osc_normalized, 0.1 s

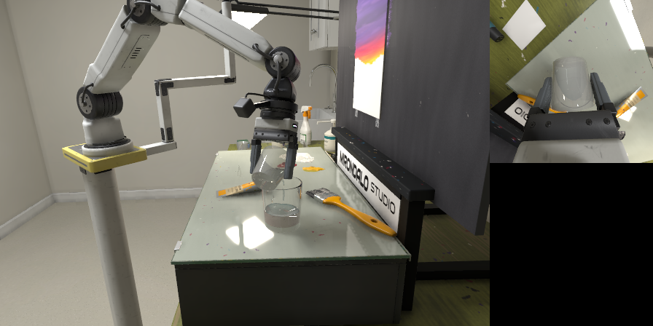R 661 88 1050, 8 -30 -95, -97 -26 0, 58. Camera 1037 -319 1233, -71 64 -29, 68 73 -5

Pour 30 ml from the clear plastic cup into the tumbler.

[-0.002, 0.003, 0.009, 0.068, 0.016, 0.000, -0.57]
